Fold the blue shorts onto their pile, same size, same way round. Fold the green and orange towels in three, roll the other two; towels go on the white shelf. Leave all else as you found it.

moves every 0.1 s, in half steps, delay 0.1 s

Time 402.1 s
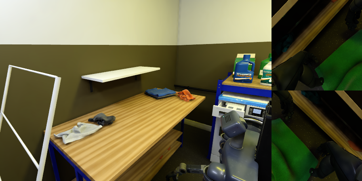C516 R578826527509599493419511557055t515512625i521581626m504582625r487582621l472585609e667755491 L537826491507599491557489419055t515488624i521418626m504418625r487418622l473416609e606750428

R495538504496504495500 L498538507493500498500
R498530504496502495500 L498530504496500498500
R500520503 L498522501497500500500
R498510501 L501512502
R500502500500500500500 L500504500500500500500
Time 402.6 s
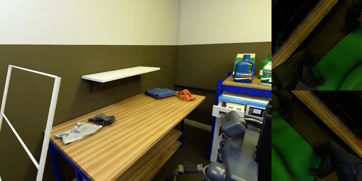C516 R577833528512599491420515558055t515512625i521581626m504582625r487582621l472585609e663754495 L536833492508599487557484419055t515488624i521418626m504418625r487418622l473416609e602748433

hold
L502498499
hold
hold
R499504498 L500504500
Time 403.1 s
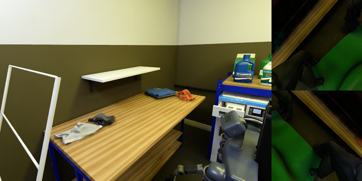C516 R577833528512599491420516558055t515512625i521581626m504582625r487582621l472585609e663754495 L537833492508599487557484419055t515488624i521418626m504418625r487418622l473416609e602748433

R499508498 L498506501
R498508501 L500508503
R498506501 L500508503
R500506500 L497506502
R500506500 L498508501
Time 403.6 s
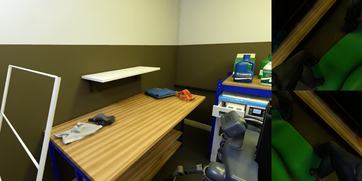C516 R577835528512599491420515558054t515512625i521581625m504582625r487582621l472585609e662753496 L536835492508599487557484419055t515489624i521420626m504418625r487418622l473416609e600748434

R500506500
Ri501502500 Li500497500
Li501496500
Ri501504500 Li501495500
Lt501498500
Rt500504500i500497500m500496500r500496500l500496500 Lt500495500i500503500m500504500r500504500l500504500
Rt500505500i500495500m500495500r500495500l500495500 Li500504500r500505500l500505500
Rt500505500m500495500r500495500l500496500 Lt500495500i500505500m500505500r500505500l500505500
